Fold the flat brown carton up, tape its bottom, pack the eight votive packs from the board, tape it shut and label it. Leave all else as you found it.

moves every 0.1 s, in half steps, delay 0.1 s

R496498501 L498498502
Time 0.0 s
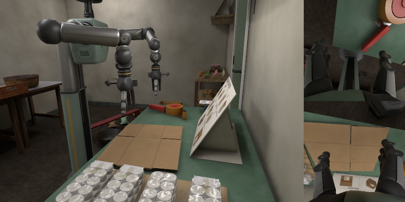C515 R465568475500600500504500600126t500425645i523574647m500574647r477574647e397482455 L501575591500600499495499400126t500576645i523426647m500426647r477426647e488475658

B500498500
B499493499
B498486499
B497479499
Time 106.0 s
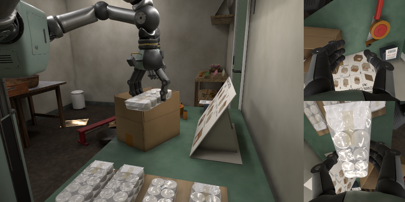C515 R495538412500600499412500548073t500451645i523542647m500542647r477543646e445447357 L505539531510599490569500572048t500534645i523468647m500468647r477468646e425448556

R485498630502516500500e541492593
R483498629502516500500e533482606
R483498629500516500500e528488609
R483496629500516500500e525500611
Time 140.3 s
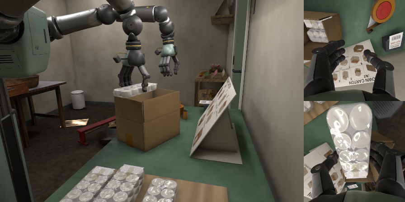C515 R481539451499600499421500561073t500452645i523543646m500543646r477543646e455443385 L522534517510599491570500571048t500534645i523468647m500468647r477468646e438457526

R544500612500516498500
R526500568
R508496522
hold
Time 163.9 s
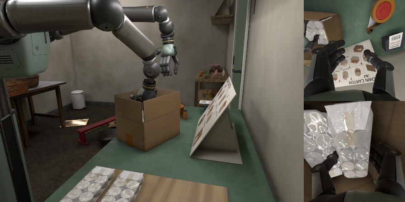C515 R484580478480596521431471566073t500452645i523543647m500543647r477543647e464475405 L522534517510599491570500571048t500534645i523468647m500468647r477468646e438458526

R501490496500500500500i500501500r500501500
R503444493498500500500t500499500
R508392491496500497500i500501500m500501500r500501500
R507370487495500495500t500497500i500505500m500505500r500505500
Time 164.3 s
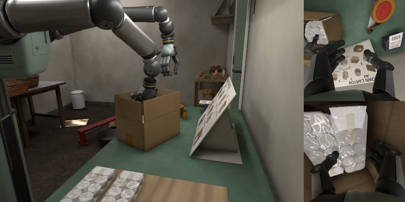C515 R485575477480596520431472566076t500450645i523544647m500544647r477544647e464472403 L522534517510599491570500571048t500534645i523468647m500468647r477468646e438458526

R504372480493498493500t500494500i500508500m500508500r500508500e486416489
R503394464493496493500t500491500i500511499m500511500r500511499e483424481
R500416445493494493500t500490500i500511499m500511500r500510499
R492444417493490493500t500494500
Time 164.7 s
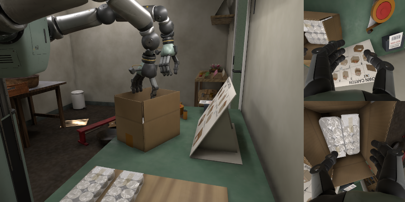C515 R487549472485598516428478566087t500446645i523551647m500551647r477551647e461454398 L522533517510599490570500571048t500534645i523468647m500468647r477468646e438457526

R486468393495486493500r500504500
R483482379495486495500
R481492374495486495500e468484410
R481504376495484495500e466492412
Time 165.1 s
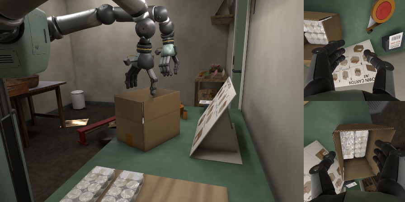C515 R485541449489599511422485560100t500441645i523558646m500558647r477558647e456447379 L522534517510599491570500571048t500534645i523468647m500468647r477468646e438457526

R481516376495484495500e464504414
R482534382497484495500e466520420
R483552389497486495500e467528426
R482564391495486495500e470542431
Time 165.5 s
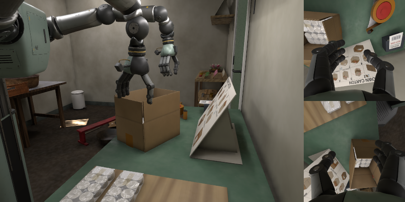C515 R481544423493599507414490551100t500440645i523558646m500559647r477559647e447448359 L522534517510599491570500571048t500534645i523468647m500468647r477468646e438458526

R484570393495488495500e470558433
R484574395495488495500e465560436
R483572397497486495500e459564437
R484572395497486495500e453562440
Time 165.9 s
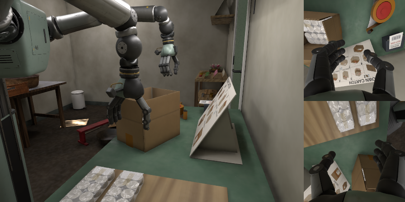C515 R478560398495600504409494542100t500440645i523558646m500559647r477559647e438459343 L522534517510599491570500571048t500534645i523468647m500468647r477468646e438458526

R482574391495488495500e449564445
R482574395495488495500e445564449
R484566403497488493500e448554462
R487540439497492495500e468532477
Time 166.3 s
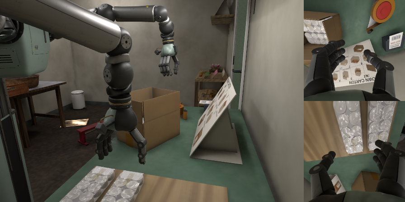C515 R475577375498600502405498532100t500440645i523559646m500559647r477559647e426473330 L522534517510599491570500571048t500534645i523468647m500468647r477468646e438458526

R496510481
hold
hold
hold
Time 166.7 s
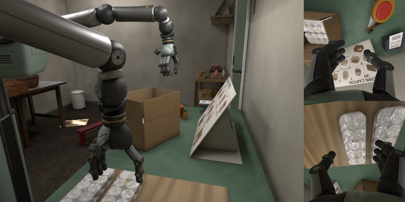C515 R474582367500600501404500529100t500440645i523559646m500559647r477559647e421477326 L522534517510599491570500571048t500534645i523468647m500468647r477468646e438458526

hold
R495526503500496500500t500504500i500496500m500498500r500497500
R497554507500494500500t500508500i500492500m500494500r500493500
R498562508t500511500i500489500m500491500r500490500
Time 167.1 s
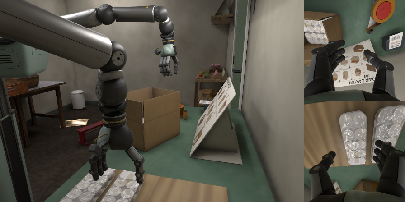C515 R474585367500600501404500528100t500441645i523558646m500558647r477558647e422478327 L522534517510599491570500571048t500534645i523468647m500468647r477468646e438458526

R499556504498498500500t500509500i500489500m500489500r500489500e521528516
R497546504t500507500i500489500m500489500r500489500
R496530501t500505500i500495500m500489500r500490500
R500512500t500505500i500500501m500496500r500499500
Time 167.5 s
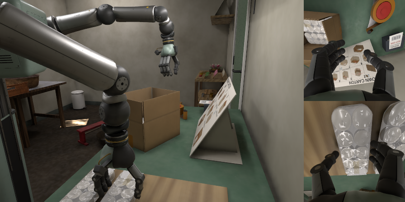C515 R474598368499600500403499526079t500451645i523546646m500547647r477547647e427483330 L522534517510599491570500571048t500534645i523468647m500468647r477468646e438458526

R498502500t500499500i500498500m500499500r500498500
R498500502t500510500i500491500m500495500r500493500
Rt500521498i500486499m500488499r500487499
Rt500525497i500486499m500486499r500486499
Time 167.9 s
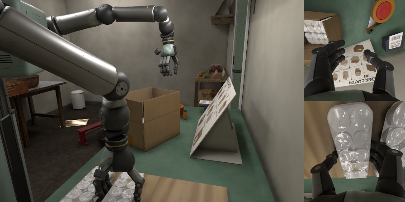C515 R474600368500600500403500526076t500451645i523544647m500545647r477544647e427483330 L522534517510599491570500571048t500534645i523468647m500468647r477468646e438458526

Rt500528496i500483498m500484498r500483498
Rm500484498
Ri500483498r500483498
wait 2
R501462504
R502424509500502498500
R502404521500504498500
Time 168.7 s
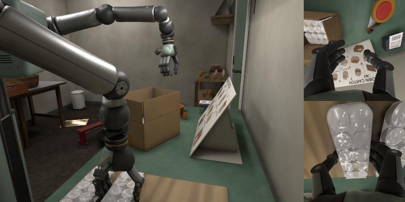C515 R474597368500600500403500526073t500452645i523543647m500543647r477543646e426483330 L522534517510599491570500571048t500534645i523468647m500468647r477468646e438458526

R501402535500504500500
R506396552500506500500
R507396560500508502500e529462520
R509394569500508502500e539448530
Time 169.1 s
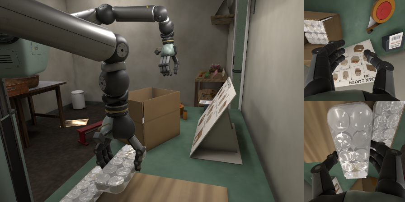C515 R475576375501600500404501529073t500452645i523543647m500543647r477543646e425477328 L522533517510599491570500571048t500534645i523468647m500468647r477468646e438458526

R510394573500510500500e541430539
R508394575500510500500e540418546
R508400575500510502500e538412554
R508414583500510502500e541424561
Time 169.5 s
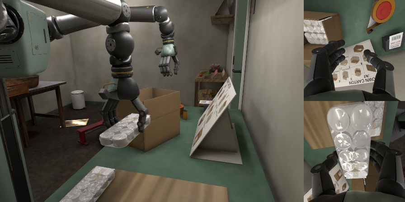C515 R478554390501600500407501536073t500452645i523543647m500543647r477543646e432463335 L522534517510599491570500571048t500534645i523468647m500468647r477468646e438458526

R512432594500512500500e543426573
R514458605500514500500e551446585
R515478613500516500500e556468592
R515490621502516500500e556482598
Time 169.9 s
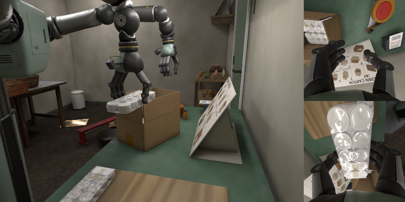C515 R481539410501600499411501545073t500452645i523543647m500543647r477543646e441448351 L522534517510599491570500571048t500534645i523468647m500468647r477468646e438458526

R517496625502516500500e553490606
R515498625500516500500e548498611
R515498625500516498500e540502612
R515498625502516498500e533506614
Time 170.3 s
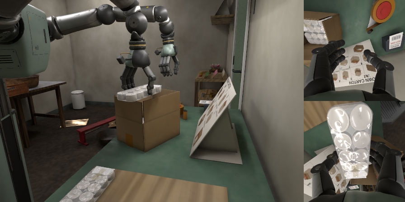C515 R485539436500600499417500556073t500452645i523543647m500543647r477543646e453445374 L522534517510599491570500571048t500534645i523468647m500468647r477468646e438458526

R515498625502518498500e519492624
R515498621500518500500e508492628
R515496615500514498500e503506621
R506498573500508498500
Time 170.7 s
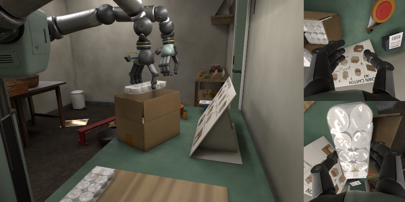C515 R489539464500600499425500567073t500452645i523543647m500543647r477543646e457444400 L522534517510599491570500571048t500534645i523468647m500468647r477468646e438457526

R500498520
R499496496
hold
hold
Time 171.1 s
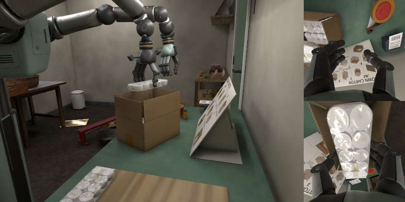C515 R490539473500600499428501569073t500452645i523543647m500543647r477543646e457445410 L522534518510599490570500571048t500534645i523468647m500468647r477468646e438457526

hold
R503542496489500486500
R508588489477500473500
R509606487474500475500
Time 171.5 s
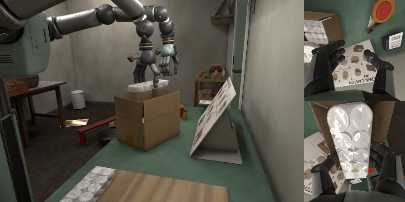C515 R491543472505600496428506569073t500452645i523543647m500543647r477543646e458446411 L522534517510599491570500571048t500534645i523468647m500468647r477468646e438457526

R511604486480500478500e504554564
R511596484487500485500
R511586484494500491500
R509576487497500495500
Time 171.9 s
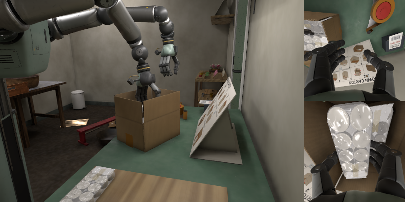C515 R494565469519596481431527567073t500452645i523543647m500543647r477543646e459457423 L522534518510599490570500571048t500534645i523468647m500468647r477468646e438458526

R506560489
R501534494
hold
hold
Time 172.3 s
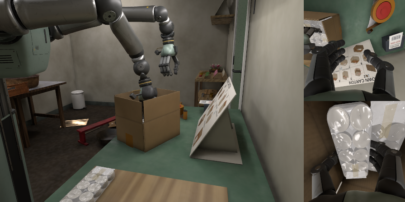C515 R496579467521596480431529566073t500452645i523543647m500543647r477543646e460467426 L522534517510599491570500571048t500534645i523468647m500468647r477468646e438457526

hold
hold
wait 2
R496498497
hold
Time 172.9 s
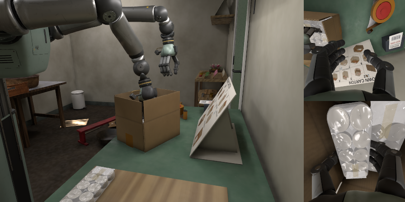C515 R496579467521596480431529566073t500452645i523543647m500543647r477543646e460467425 L522534517510599491570500571048t500534645i523468647m500468647r477468646e438457526

hold
hold
Rt500514499i500491499m500492499r500491499
R494498501t500501500i500500501m500500501r500500501
R493496503t500499500i500501500m500501500r500501500
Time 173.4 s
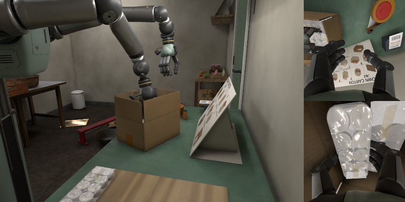C515 R496579467521596480431529566074t500451645i523543647m500543647r477543646e460467425 L522534517510599491570500571048t500534645i523468647m500468647r477468646e438457526

hold
Rt500499500i500500499m500500499r500500499
R496498499t500498500i500503500m500504500r500504500
Rt500495500i500508500m500508500r500508500
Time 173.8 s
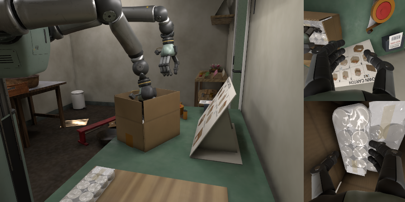C515 R496579468521596480431529566076t500450645i523544646m500544646r477544646e460466425 L522534517510599491570500571048t500534645i523468647m500468647r477468646e438457526

Rt500496500m500507500r500507500
Rt500498500
R498500498t500505500i500498500m500498500r500498500
R503502494t500508500i500495500m500495500r500495500
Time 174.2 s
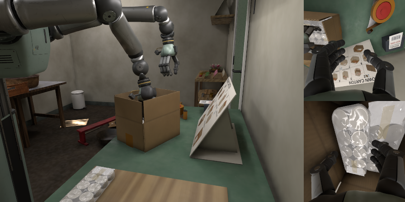C515 R495579468521596480431529566085t500448645i523551647m500551647r477551646e460467425 L522534518510599491570500571048t500534645i523468647m500468647r477468646e438458526

R506502491t500506500
R506500491i500495500m500495500r500495500
R503500493i500495500m500495500r500495500
hold
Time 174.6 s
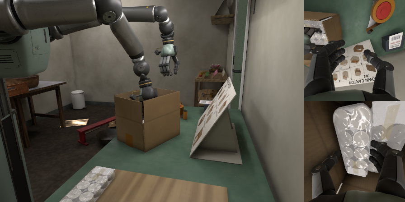C515 R497580467521596480431529566073t500455645i523546647m500546647r477546646e461467425 L522534517510599491570500571048t500534645i523468647m500468647r477468646e438458526

Rt500500499
R501500496t500497500i500499500m500499500r500499500
Rt500501500i500498500m500498500r500498500
Rt500506500i500495500m500495500r500495500
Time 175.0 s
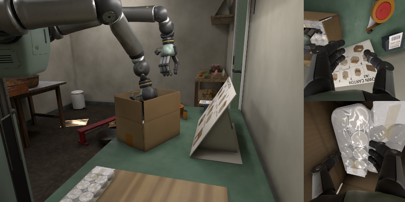C515 R497580466521596480431530566070t500455645i523543647m500543647r477543646e461467425 L522534518510599491570500571048t500534645i523468647m500468647r477468646e438458526

Rt500508500
R500498498500500502500t500499500i500501500m500499500r500499500
Rt500497500i500502500m500502500r500501500
R498496498500500500500t500497500i500499500m500499500r500499500
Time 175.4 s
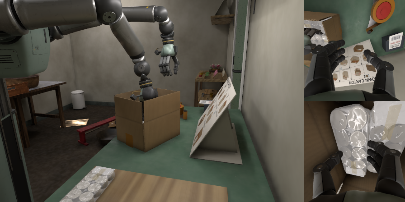C515 R497580466521596479431529566062t500460645i523540647m500540647r477540646e461467425 L522534517510599491570500571048t500534645i523468647m500468647r477468646e438458526

R493460505502500500500t500495500i500502500m500503500r500503500
R483408513504500503500t500491500i500505500m500506500r500506500e492438488
R477378514505500505500t500489500i500510500m500510500r500510500
R478376508507500507500t500489500i500511500m500511500r500511500
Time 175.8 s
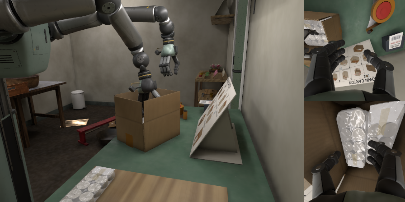C515 R495567468520596481431528567073t500454645i523544647m500544647r477544647e460460423 L522534517510599491570500571048t500534645i523468647m500468647r477468646e438457526

R477390492506498509500t500489500i500512500m500511500r500512500
R473408472506494509500t500491500i500510500m500509500r500509500
R466434445506490509500i500506500r500506500e491454419
R457460416506488509500e491464398
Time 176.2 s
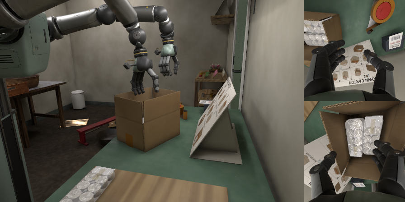C515 R490545465515598487427520565096t500442645i523557647m500556647r477557647e457445412 L522534518510599490570500571048t500534645i523468647m500468647r477468646e438458526

R451478395504486509500
R447490384503484507500
R447506384503484507500
R448522390503486507500
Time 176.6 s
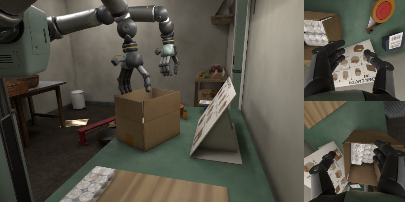C515 R479541442511599492419514557099t500441645i523558647m500558647r477558647e454439386 L522534517510599491570500571048t500534645i523468647m500468647r477468646e438457526

R451540395501486506500e473526397
R454554400501484506500e471534407
R452564399501486506500e468546404
R453566403503486505500e462568401
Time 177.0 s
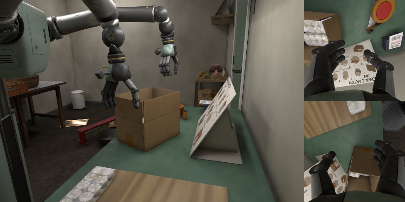C515 R469551419507600495413509548100t500440645i523558647m500558647r477558647e447445362 L522534517510599491570500571048t500534645i523468647m500468647r477468646e438458526

R452570401503486505500e452580399
R452570399501486504500e439586403
R454568401501486504500e426584410
R452568401501486504500e410588416
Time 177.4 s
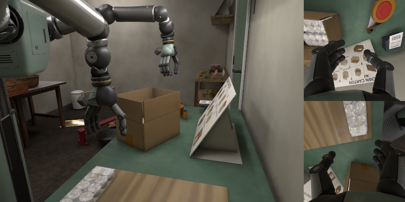C515 R459566397504600498408504538100t500440645i523558647m500558647r477558647e436461339 L522534517510599491570500571048t500534645i523468647m500468647r477468646e438458526

R454568401501486504500e402578426
R452568401501486504500e398564440 Le503508493
R467546430501490504500e428538464 Le500500498
R485516471
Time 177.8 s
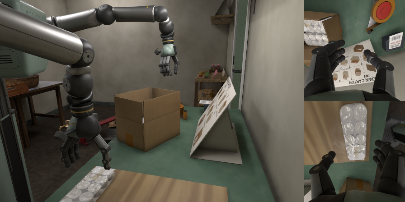C515 R449581376500600500404500529100t500440645i523558647m500558647r477558647e413478322 L522534517510599491570500571048t500534645i523468647m500468647r477468646e438458526

R498500500
hold
hold
hold
